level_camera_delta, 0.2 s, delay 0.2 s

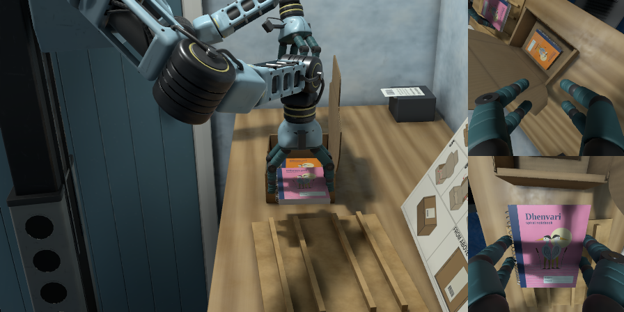R 104 507 1004, 0 100 0, 100 0 -3, 96, tips 18 -55 131, 19 57 131, -19 57 132, -19 -56 132. L 145 386 1374, 9 88 -47, -52 45 73, 43, tips 19 27 131, 19 -32 132, -19 -30 131, -19 32 132. Base. Camera 610, -2 40 91, 100 5 0

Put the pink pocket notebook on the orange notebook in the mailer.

R512499613500504499485t500514501i500477502m500479502r500521502 L512475497491474526483t500492498i500514497m500513497r500486497 B500500500
